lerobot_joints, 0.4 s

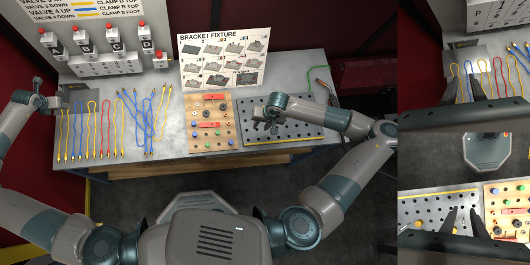R joints 76 60 -93 122 -105 81 -102, 483 -313 106, 0 -1 -100, 25 97 -1, 38. L joints 81 69 -98 83 -97 56 17, 657 580 108, 31 0 -95, 1 -100 0, 34. Torso joints 790. Base. Camera 146 15 1199, 29 -4 -96, -9 -100 2
{"right_j1.pos": 76.0, "right_j2.pos": 60.2, "right_j3.pos": -93.4, "right_j4.pos": 122.5, "right_j5.pos": -104.7, "right_j6.pos": 81.0, "right_j7.pos": -101.6, "right_grip.pos": 30, "left_j1.pos": 80.5, "left_j2.pos": 68.7, "left_j3.pos": -97.6, "left_j4.pos": 82.5, "left_j5.pos": -96.9, "left_j6.pos": 55.8, "left_j7.pos": 17.1, "left_grip.pos": 27, "t1.pos": 789.7, "forward.pos": 0.0, "left.pos": 0.0, "turn_left.pos": 0.0}

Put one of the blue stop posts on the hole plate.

{"right_j1.pos": 74.5, "right_j2.pos": 47.7, "right_j3.pos": -94.5, "right_j4.pos": 128.9, "right_j5.pos": -108.2, "right_j6.pos": 84.3, "right_j7.pos": -82.9, "right_grip.pos": 30, "left_j1.pos": 80.4, "left_j2.pos": 68.7, "left_j3.pos": -97.6, "left_j4.pos": 82.5, "left_j5.pos": -96.9, "left_j6.pos": 55.7, "left_j7.pos": 17.1, "left_grip.pos": 27, "t1.pos": 790.6, "forward.pos": 0.0, "left.pos": 0.0, "turn_left.pos": 0.0}
